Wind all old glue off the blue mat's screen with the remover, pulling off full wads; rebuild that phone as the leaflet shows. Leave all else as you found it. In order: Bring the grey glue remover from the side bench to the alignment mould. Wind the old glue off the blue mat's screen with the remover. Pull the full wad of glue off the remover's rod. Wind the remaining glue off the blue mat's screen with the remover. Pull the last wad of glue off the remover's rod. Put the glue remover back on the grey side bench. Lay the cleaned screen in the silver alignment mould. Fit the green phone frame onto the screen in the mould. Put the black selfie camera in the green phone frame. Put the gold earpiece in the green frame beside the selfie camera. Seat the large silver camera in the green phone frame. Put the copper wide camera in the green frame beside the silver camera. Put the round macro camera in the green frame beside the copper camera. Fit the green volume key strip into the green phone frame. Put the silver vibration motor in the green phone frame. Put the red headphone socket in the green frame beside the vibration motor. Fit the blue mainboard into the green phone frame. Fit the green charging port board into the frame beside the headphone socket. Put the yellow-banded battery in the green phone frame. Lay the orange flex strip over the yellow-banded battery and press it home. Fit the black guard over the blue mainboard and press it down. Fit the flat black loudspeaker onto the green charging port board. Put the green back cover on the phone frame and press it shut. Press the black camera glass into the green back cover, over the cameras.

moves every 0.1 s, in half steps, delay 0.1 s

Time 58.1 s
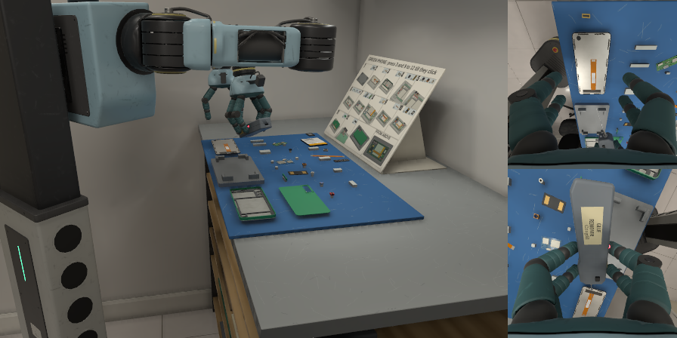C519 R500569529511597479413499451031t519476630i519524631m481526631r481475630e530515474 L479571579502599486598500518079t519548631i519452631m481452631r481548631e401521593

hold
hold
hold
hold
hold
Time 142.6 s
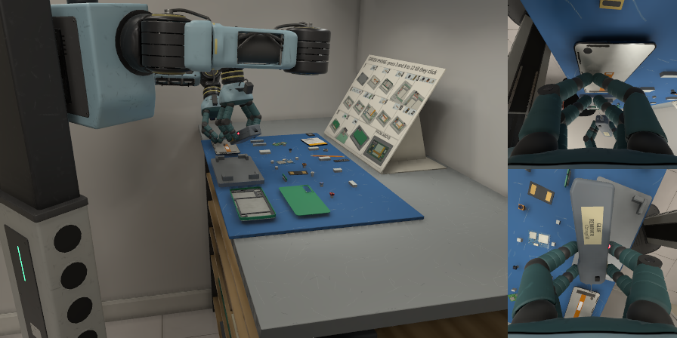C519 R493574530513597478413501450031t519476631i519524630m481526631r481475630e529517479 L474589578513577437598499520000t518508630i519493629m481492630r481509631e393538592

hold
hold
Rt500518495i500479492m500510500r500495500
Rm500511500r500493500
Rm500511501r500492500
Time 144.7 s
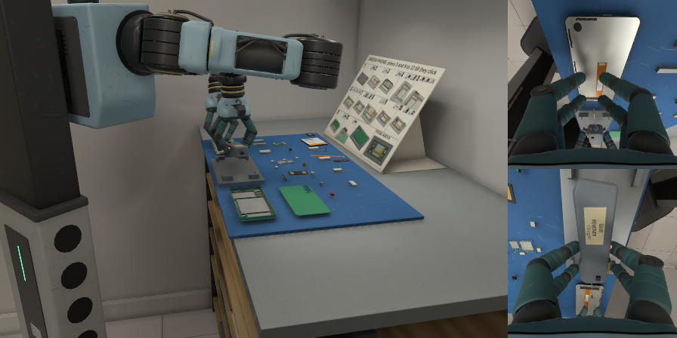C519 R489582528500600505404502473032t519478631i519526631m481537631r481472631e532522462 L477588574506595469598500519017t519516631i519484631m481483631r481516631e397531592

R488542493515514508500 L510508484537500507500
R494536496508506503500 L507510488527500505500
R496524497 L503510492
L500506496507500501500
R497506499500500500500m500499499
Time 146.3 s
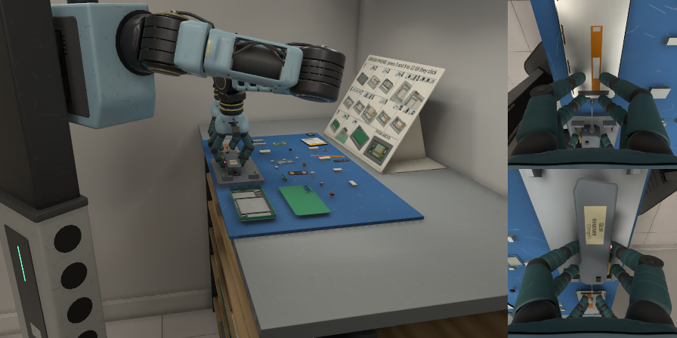C519 R487590527497599516402500482032t519478631i519526631m481535631r481472631e531526456 L481590562501600494599500517017t519516631i519483631m481483631r481516631e408529588

L500500491
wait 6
L498500501
hold
hold
L498498501t500495500i500505500m500506500r500495500
hold
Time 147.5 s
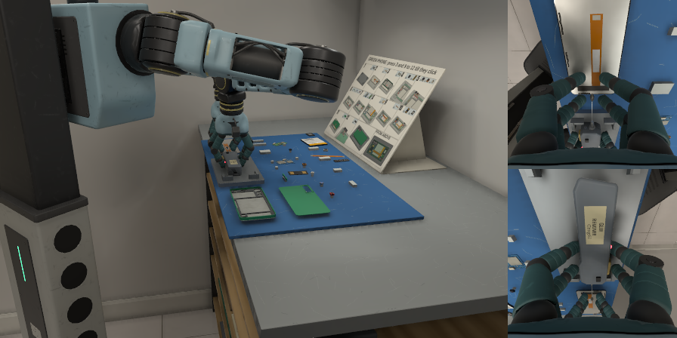C519 R487590527497599516402500482032t519478631i519526631m481535630r481472631e531526456 L482590560501600493599500517016t519516631i519484631m481483631r481516631e409529587

Lt500495500i500505500m500506500r500495500
Lt500495500i500505500m500506500r500495500
Lt500495500i500505500m500506500r500495500
Lt500495500i500505500m500506500r500495500
Lt500496500i500505500r500495500
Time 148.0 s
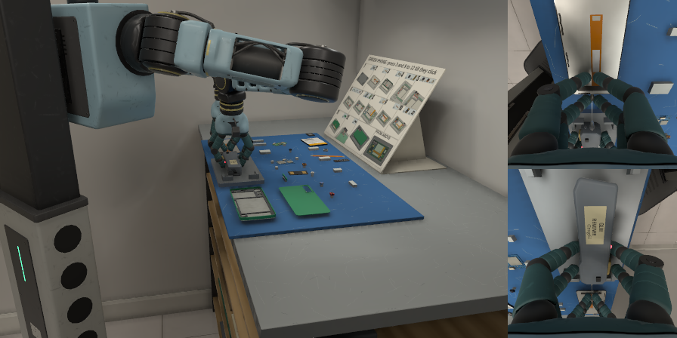C519 R487590527497599516402500482032t519478631i519526631m481535631r481472631e531526456 L482590560501600493599500517000t519508631i519491631m481492632r481508631e408529587

Lt500498499i500503498m500505497r500496498
Lt500496497i500508496m500510495r500492496
Lt500498498i500504497m500506496r500496497
L497500504i500503498m500505497
L496498511r500496498
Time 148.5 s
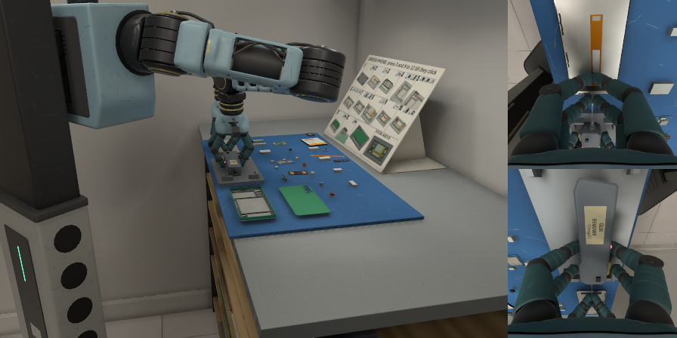C519 R487590527497599516402500482032t519478631i519526631m481535631r481472631e531526456 L482590560501600494599500517000t519506630i519493630m481494631r481507631e408529587

L495498518i500503499m500505498
L493498523
L493500528
L492500530
L491500533
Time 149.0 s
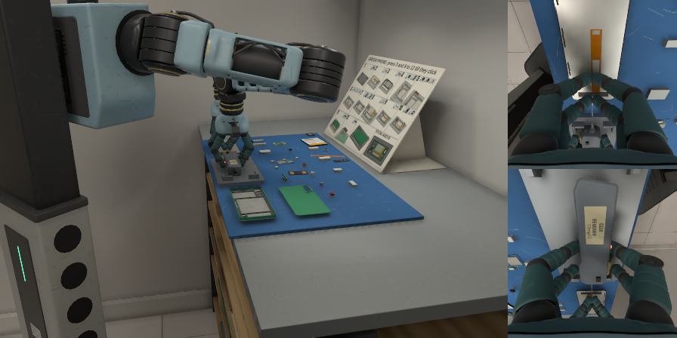C519 R487590527497599516402500482032t519478631i519526631m481535631r481472631e531526456 L481590564501600493599500516000t519506630i519493630m481493631r481507631e407529588

L491498537
L492498535r500498499
Lm500502499r500498499
L496500511r500498499
Lr500498499
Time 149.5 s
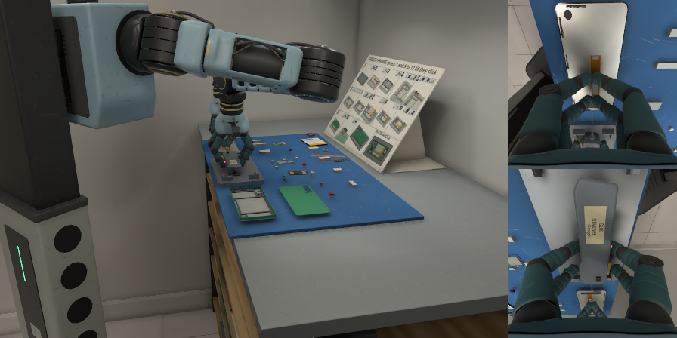C519 R487590527497599516402500482032t519478631i519526631m481535630r481472631e531526456 L480590571501600493599500517000t519506630i519493630m481494631r481507630e405528590

Lm500503498
hold
Rm500492501r500507501
hold
Rm500492500
Ri500485496m500491500r500507499
Rr500510498
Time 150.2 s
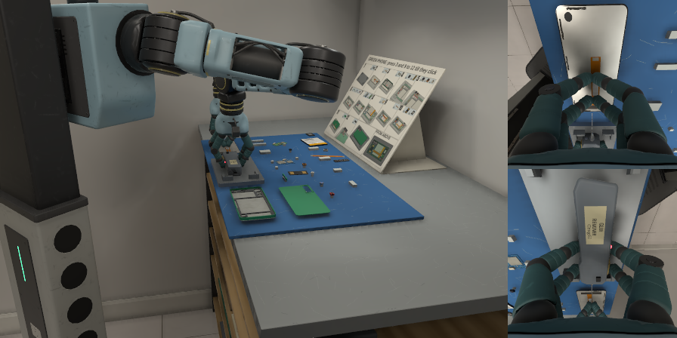C519 R487590527497599516402500482032t519478631i519526631m481531631r481475632e531526456 L480590571501600493599500517000t519506630i519493630m481494630r481507630e405528590

Rr500511497
Rr500512497
hold
hold
hold
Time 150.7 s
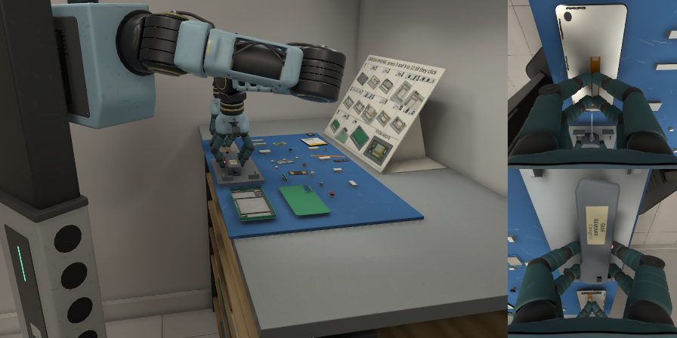C519 R487590527497599516402500482032t519479630i519527631m481530632r481477632e531526455 L480590571501600493599500517000t519506630i519493630m481494630r481507630e405528590

hold
hold
hold
hold
hold
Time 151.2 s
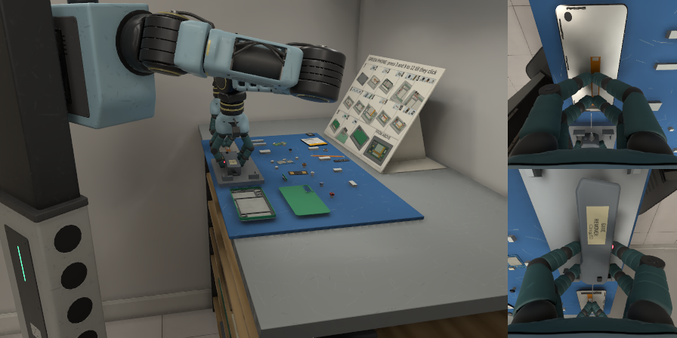C519 R487590527497599516402500482032t519479630i519528631m481531632r481477632e531526455 L480590571501600493599500517000t519506630i519493630m481494630r481507630e405528590

hold
hold
hold
hold
Lr500497499
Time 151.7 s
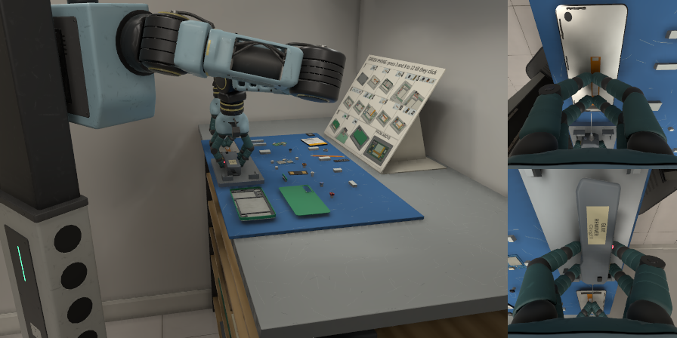C519 R487590527497599516402500482032t519479630i519528631m481531632r481478632e531526455 L480590571501600493599500517000t519506630i519493630m481494630r481507630e405528590

hold
hold
hold
Lm500504499
hold
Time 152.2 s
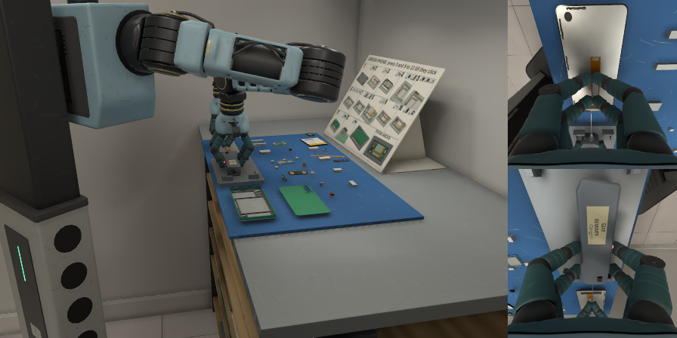C519 R487590527497599516402500482032t519479630i519528631m481531632r481478632e531526455 L480590571501600493599500517000t519506630i519493630m481494630r481507630e405528590

hold
hold
hold
hold
hold
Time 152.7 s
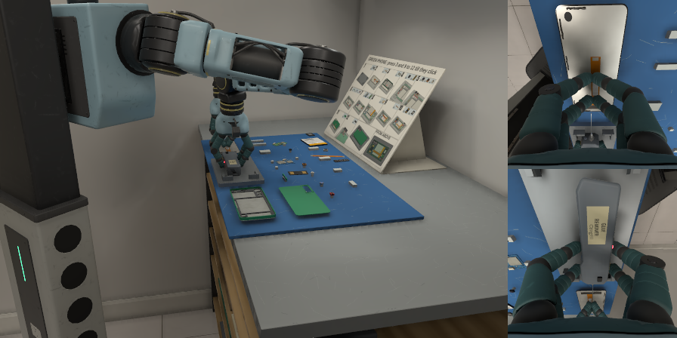C519 R487590527497599516402500482032t519479630i519528631m481531632r481478632e531526455 L480590571501600493599500517000t519506630i519493630m481494631r481507631e405528590

hold
hold
hold
hold
hold
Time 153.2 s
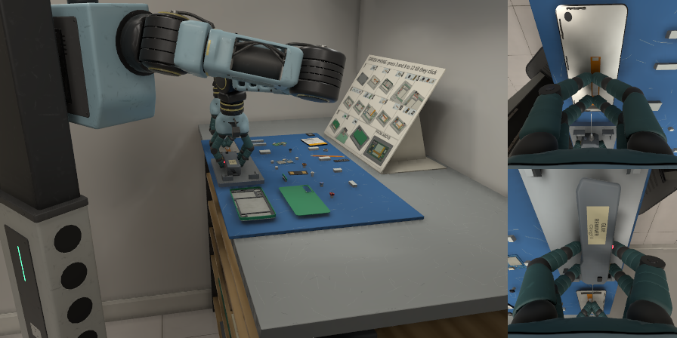C519 R487590527497599516402500482032t519480630i519528631m481531632r481478632e531526455 L480590571501600493599500517000t519506630i519493630m481494631r481507631e405528590

hold
hold
hold
hold
hold
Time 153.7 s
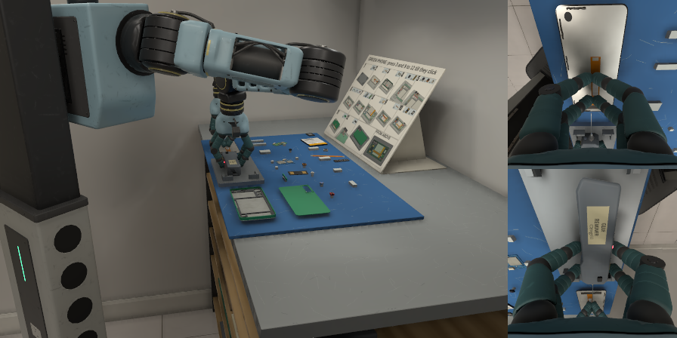C519 R487590527497599516402500482032t519480630i519528631m481531632r481478632e531526455 L480590571501600493599500517000t519506630i519493630m481494631r481507631e405528590

hold
hold
hold
hold
hold
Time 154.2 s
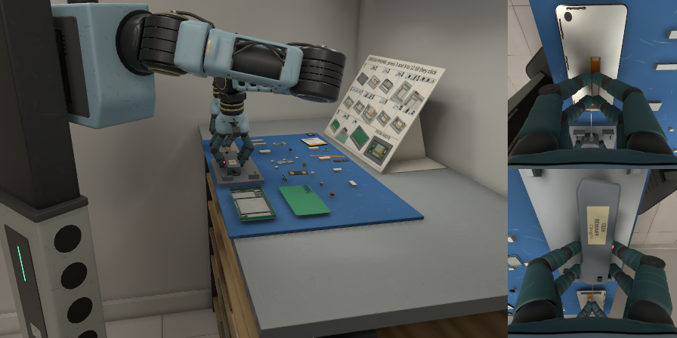C519 R487590527497599516402500482032t519480630i519528631m481531632r481478632e531526455 L480590571501600493599500517000t519506630i519493630m481494631r481507631e405528590

hold
hold
hold
hold
hold
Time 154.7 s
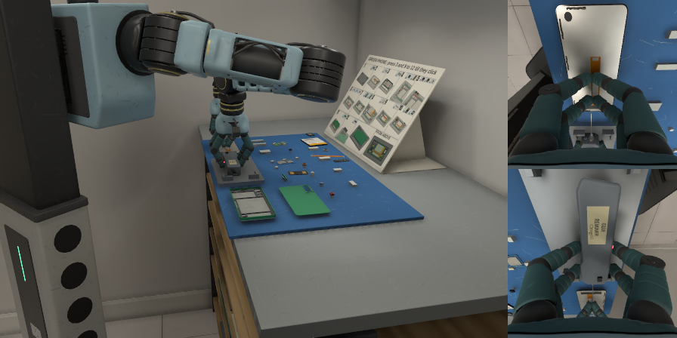C519 R487590527497599516402500482032t519480630i519528631m481531632r481478632e531526455 L480590571501600493599500517000t519506630i519493630m481494631r481507631e405528590

hold
hold
hold
hold
hold
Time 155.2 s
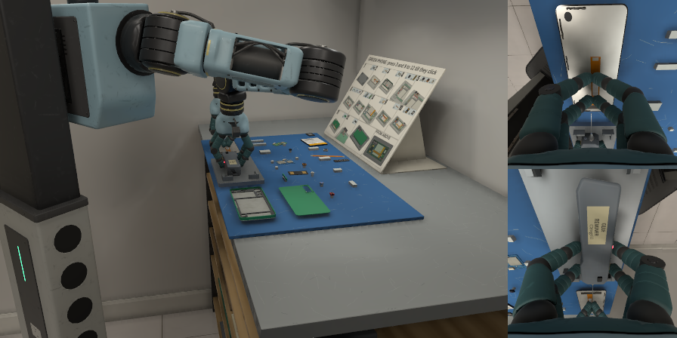C519 R487590527497599516402500482032t519480630i519528631m481531632r481478632e531526455 L480590571501600493599500517000t519506630i519493630m481494631r481507631e405528590

hold
hold
hold
L499498503493500499500
R497502499 L501496506485500496500t500499500i500502499m500502499r500498499
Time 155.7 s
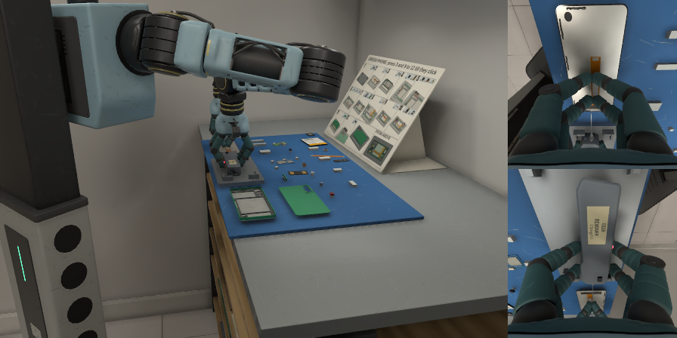C519 R487590527497599516402500482032t519480630i519528631m481531632r481478632e531526455 L480590571501600493599500517000t519506630i519493630m481494631r481507631e405528590

R496486500497502499500 L502494513477500493500t500502501i500499500m500498500r500501500
R490466502496504500500e503486516 L502492519470498492500t500503500i500498500m500495500r500503500
R477456507487510500500e501484548 L501490522463498493500t500503500i500497500
R464454513478516499500e496486577 L502490523459498493500
R453462518467522500500e492492599 L502490523458498491500m500499500
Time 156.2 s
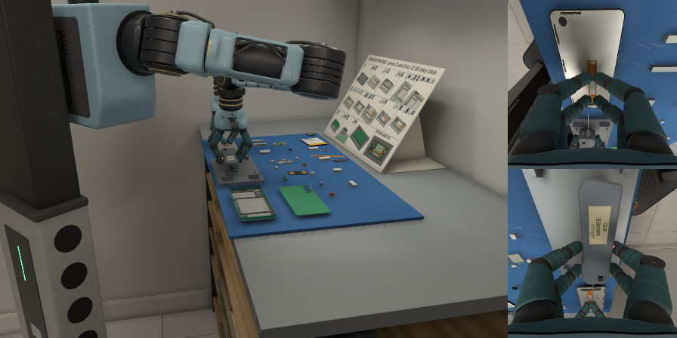C519 R486586527497599514401499484032t519480630i519529631m481532633r481478631e531525458 L481589573504597478599500517002t519509631i519491630m481491631r481510631e402530591

R448466520462526500500e481494611 L505490524457498489500
R446468521461528501500 L504492522457498489500
R444468522462528500500 L504492522458498491500
R443470534465526501500 L502498519463498493500
R446474550469522499500 L502502514468498493500
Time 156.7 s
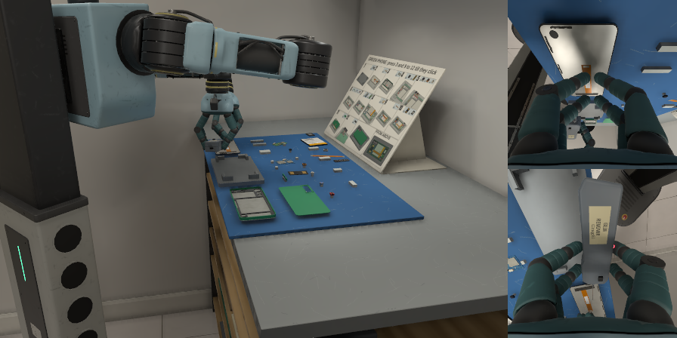C519 R476579531497599489400497503032t519481630i519529631m481532633r481479631e528523479 L482587577510586450598499518004t519510631i519490631m481490631r481510631e401534590

R455482574478514501500 L500514509478498495500
R464490592 L501520506
R472496604 L498516501
R477498606
R491504602 L497508499500500500500t500499499i500503499m500503499r500497499
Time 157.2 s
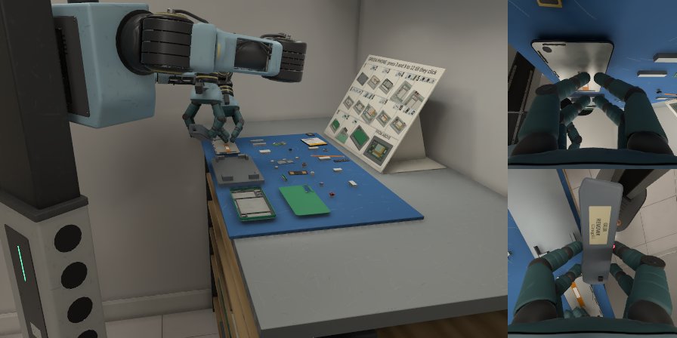C519 R468576546494597474401497513032t519481630i519529631m481532633r481479631e517523498 L483588579513576437598499519004t518509630i519490630m481490631r481510631e404536587

R505508590 Lt500495498i500507497m500508497r500492497
R522514569504500498500 Lt500492497i500512495m500513494r500487494
R531516547 Lt500492497i500512495m500513494r500488494
R527512525 Lm500510495r500490495
Lt501495498i500508497m500508496r500492496
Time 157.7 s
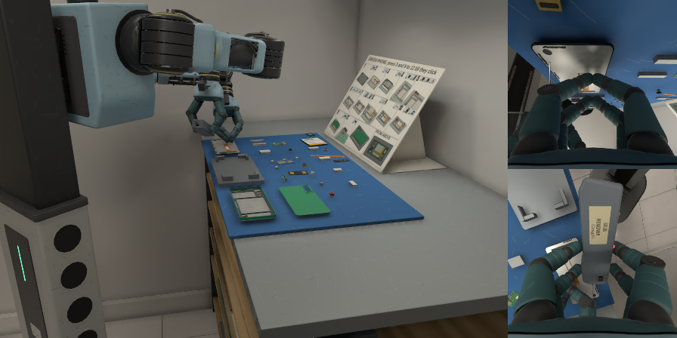C519 R468577563494596474401498513032t519481630i519529631m481532633r481479631e507523509 L483589580513576437598499519000t518506629i519494628m481494629r481506629e405536587

Lt501497499i500506498m500507497r500494497
Li500505499m500506498r500495498
Lt501498499i500504499m500505498
Li500503499m500504498r500496498
Lt500499500m500503499r500497499
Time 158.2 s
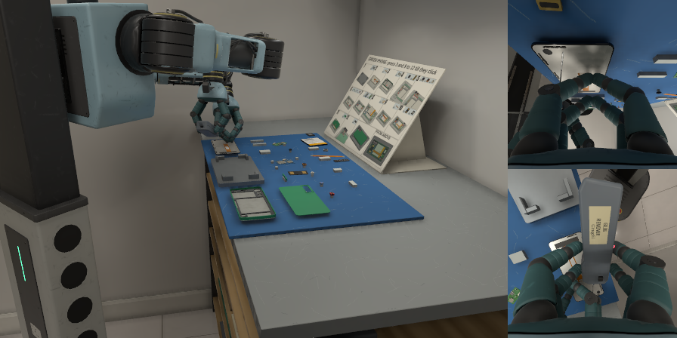C519 R471578564495597476401498513032t519481630i519529631m481532633r481479631e507523509 L483589580513576437598499519000t518506629i519495629m481494629r481506629e404536587

Li500502500
hold
hold
Li500501500m500503499r500497499
Lt501500500m500502499r500498499
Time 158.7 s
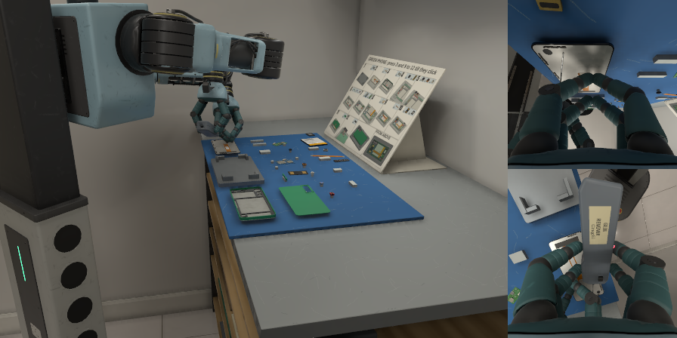C519 R471578564495597476401498513032t519481630i519529631m481532633r481479631e507523509 L483589580513576437598499519000t518507629i519495629m481494630r481507629e404536587

Li500499501m500501500r500499500
Lt501501501i500498501m500499500r500500501
hold
L498506496
Li500498501
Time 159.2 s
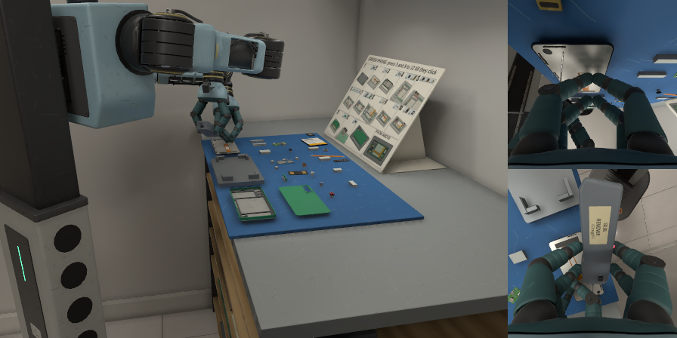C519 R471578564495597476401498513032t519481630i519529631m481532633r481479631e507523509 L483588580513576437598499519000t518507630i519494629m481492630r481508630e404536587

Lt500502501r500501500
hold
Lm500500501
Li500497502m500499501
hold
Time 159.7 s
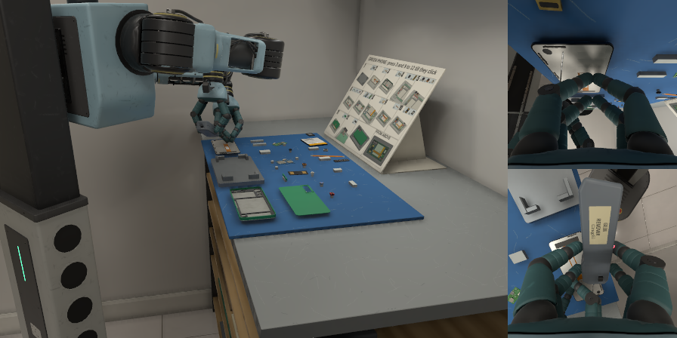C519 R471578564495597476401498513032t519481630i519529631m481532633r481479631e507523509 L483588580513576437598499519000t518507630i519494629m481492630r481508631e404536587

hold
hold
Lr500501500
hold
hold
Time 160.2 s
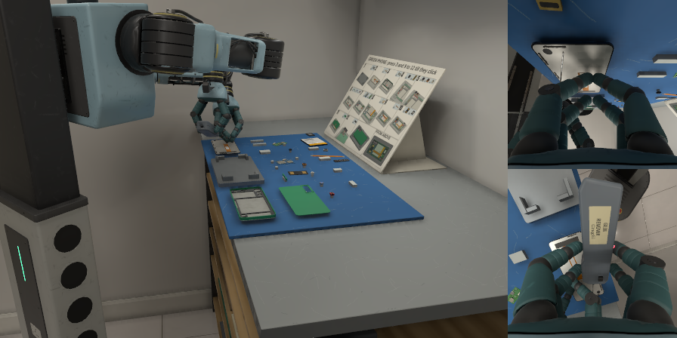C519 R471578564495597476401498513032t519481630i519529631m481532633r481479631e507523509 L483588580513576437598499519000t518507630i519494629m481492631r481509631e404536587

hold
hold
hold
hold
hold
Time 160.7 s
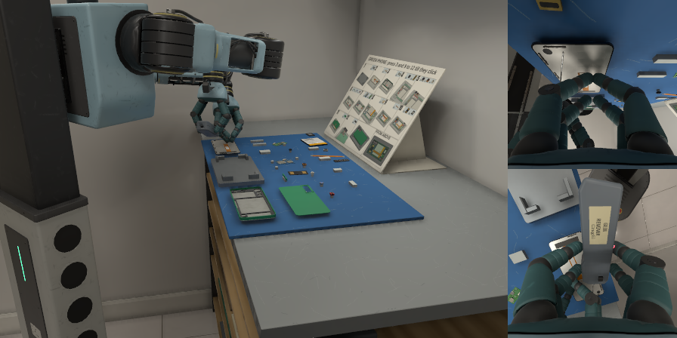C519 R471578564495597476401498513032t519481630i519529631m481532633r481479631e507523509 L483588580513576437598499519000t518507630i519494629m481492631r481509631e404536587

hold
hold
hold
hold
hold
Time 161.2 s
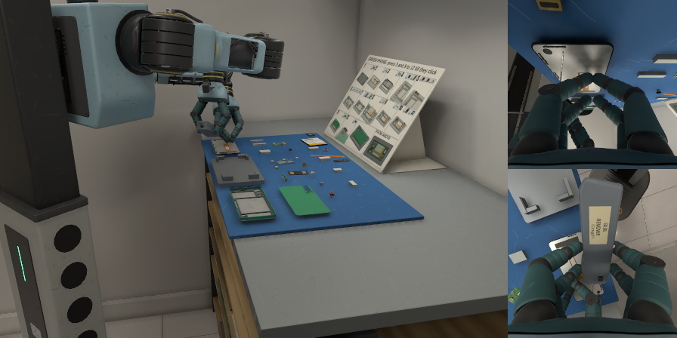C519 R471578564495597476401498513032t519481630i519529631m481532633r481479631e507523509 L483588580513576437598499519000t518507630i519494629m481492631r481509631e404536587

R500506496
R499510494
R499514494
R499512494
hold
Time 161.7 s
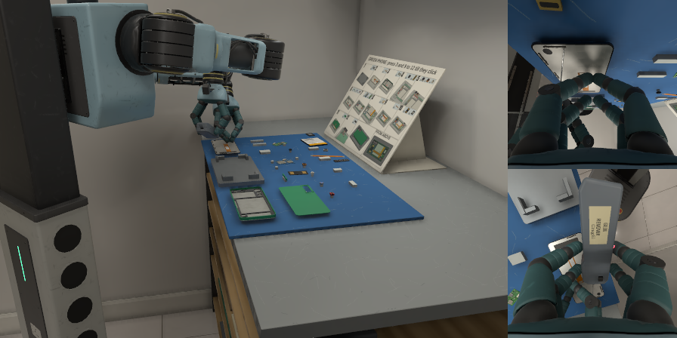C519 R471580564495597476401498513032t519481630i519529631m481532633r481479631e507524508 L483588580513576437598499519000t518507630i519494629m481492631r481509631e404536587

hold
hold
hold
hold
hold
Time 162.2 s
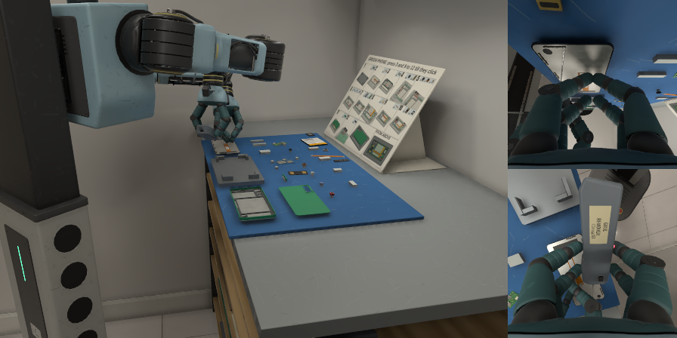C519 R470581563495597476401498513032t519481630i519529631m481532633r481479631e507524508 L483588580513576437598499519000t518507630i519494629m481492631r481509631e404536587

hold
R499500498
hold
R496500497
hold
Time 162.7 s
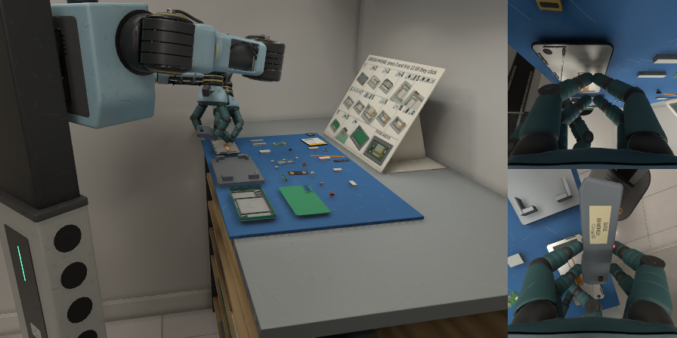C519 R470581563495597476401498513032t519481630i519529631m481532633r481479631e507524508 L483588580513576437598499519000t518507630i519494629m481492631r481509631e404536587

hold
hold
R497498499e497496504
Re496494506
R496498497
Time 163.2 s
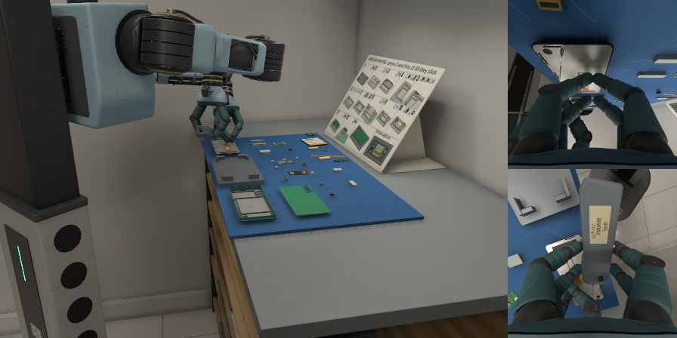C519 R470581563495597476401498513032t519481630i519529631m481532633r481479631e507524508 L483588580513576437598499519000t518507630i519494629m481492631r481509631e404536587

R498500496498500501500
R498500496
hold
R497498499
R497498499
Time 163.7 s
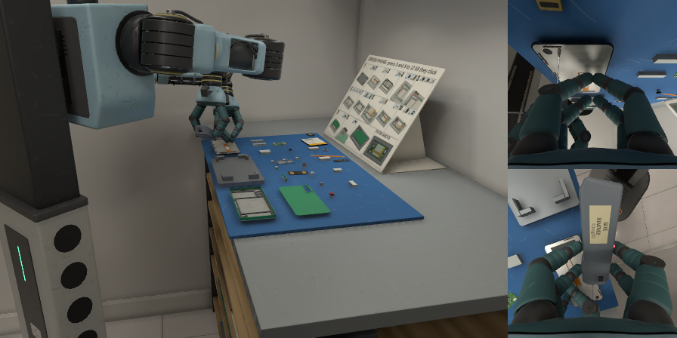C519 R469581563494597475401498513032t519481630i519529631m481532633r481479631e507524508 L483588580513576437598499519000t518507630i519494629m481492631r481509631e404536587

hold
hold
R498500496
R496500497
hold
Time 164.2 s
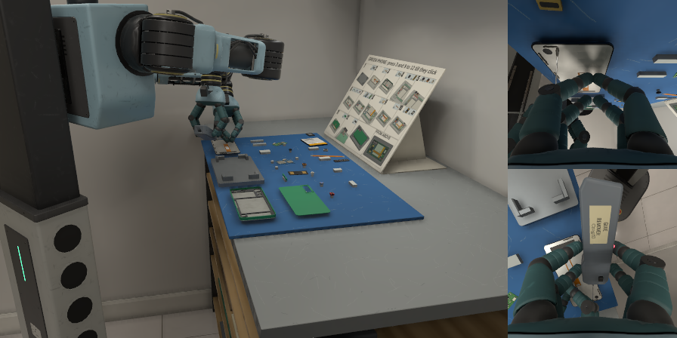C519 R469581563494597475401498513032t519481630i519529631m481532633r481479631e507524509 L483588580513576437598499519000t518507630i519494629m481492631r481509631e404536587

hold
hold
R496498497
hold
hold
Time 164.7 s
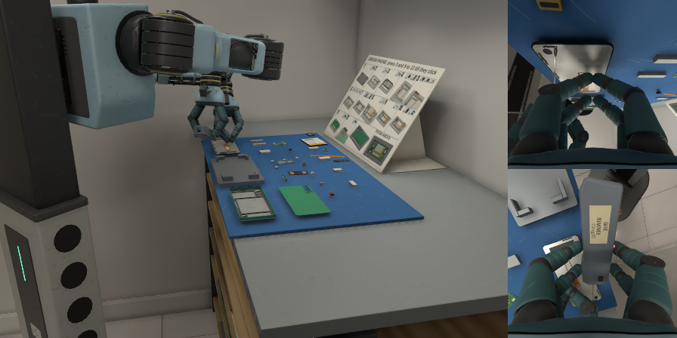C519 R469581563494597475401498513032t519481630i519529631m481532633r481479631e507524509 L483588580513576437598499519000t518507630i519494629m481492631r481509631e404536587

hold
R497500499
hold
R496500497
hold
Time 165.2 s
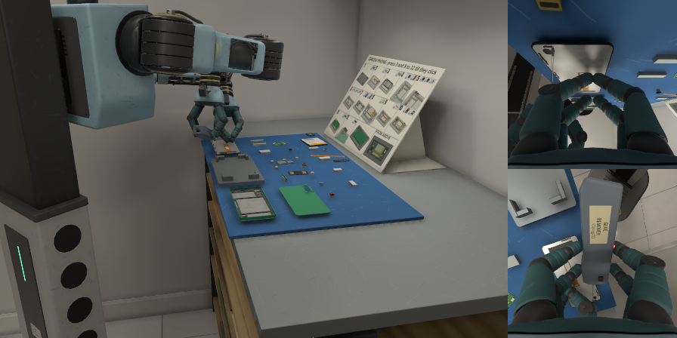C519 R468581563494597475401498513032t519481630i519529631m481532633r481479631e507524509 L483588580513576437598499519000t518508630i519494629m481492631r481509631e404536587

hold
hold
R497500499
R496500497
hold
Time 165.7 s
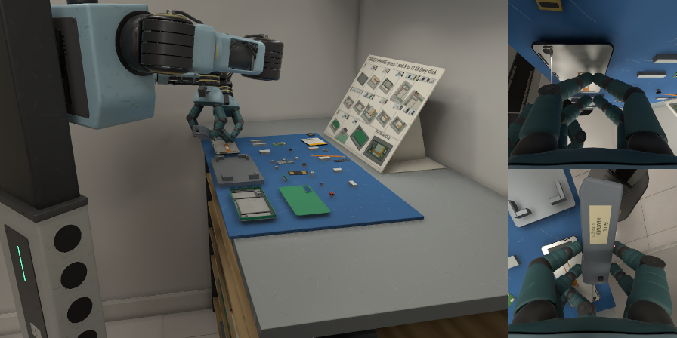C519 R468581563494597475401498513032t519481630i519529631m481532633r481479631e507524509 L483588580513576437598499519000t518507630i519494629m481492631r481509631e404536587

R496498497
hold
hold
hold
R497500499
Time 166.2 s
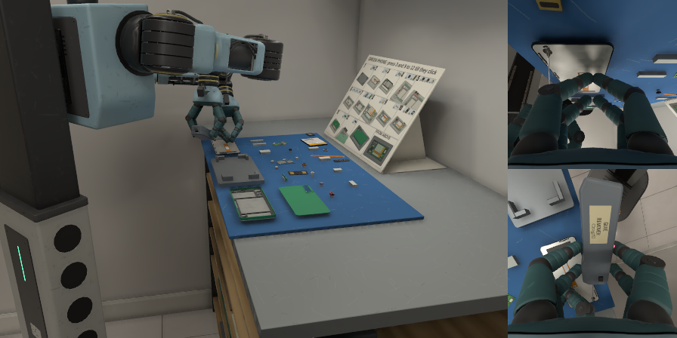C519 R467581563494597475401498513032t519481630i519529631m481532633r481479631e507524509 L483588580513576437598499519000t518508630i519494629m481492631r481509631e404536587

R496500497
hold
hold
hold
R497498499
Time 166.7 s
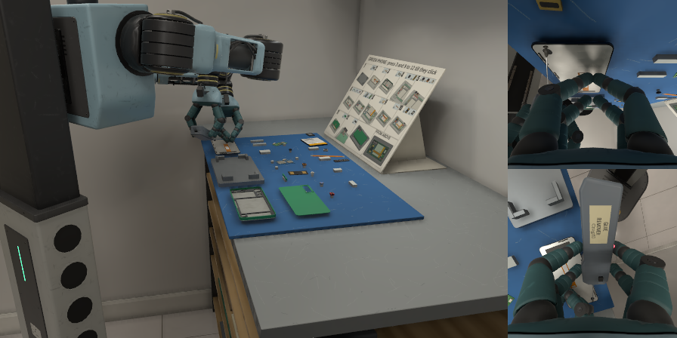C519 R467581563494597475401498513032t519481630i519529631m481532633r481479631e506524509 L483588580513576437598499519000t518508630i519494629m481492631r481509631e404536587

R496498497
hold
R496494497
R496490495
R494488492
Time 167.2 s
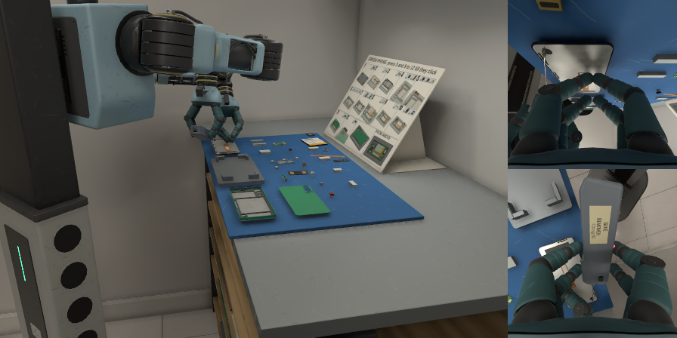C519 R466581562494597475401498513032t519481630i519529631m481532633r481479631e506524509 L483588580513576437598499519000t518508630i519494629m481492631r481509631e404536587

R493490490
R492496488
R492502488
R495508489
R496510491
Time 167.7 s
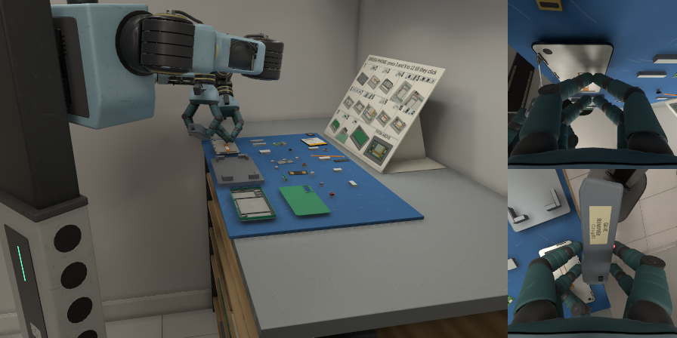C519 R465579561494597475401498513032t519481630i519529631m481532633r481479631e507524509 L483588580513576437598499519000t518508630i519494629m481492631r481509631e404536587

R499508494
hold
hold
hold
hold
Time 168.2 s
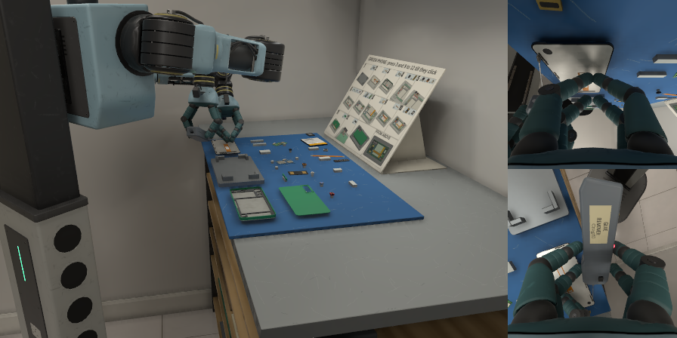C519 R464581560494597475401498513032t519481630i519529631m481532633r481479631e507525508 L483588580513576437598499519000t518508630i519494629m481492631r481509631e404536587

hold
hold
hold
hold
hold
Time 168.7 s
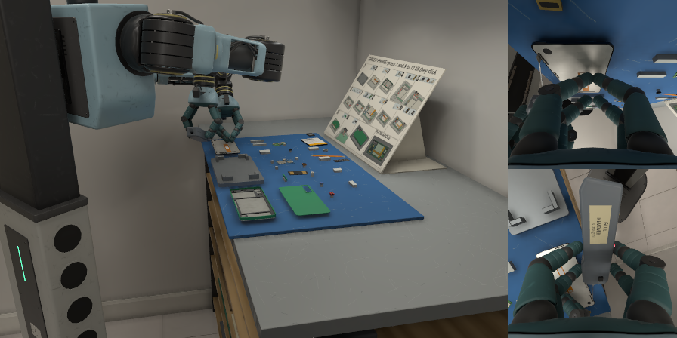C519 R464581560494597475401498513032t519481630i519529631m481532633r481479631e507525508 L483588580513576437598499519000t518508630i519494629m481492631r481509631e404536587

hold
hold
hold
hold
hold
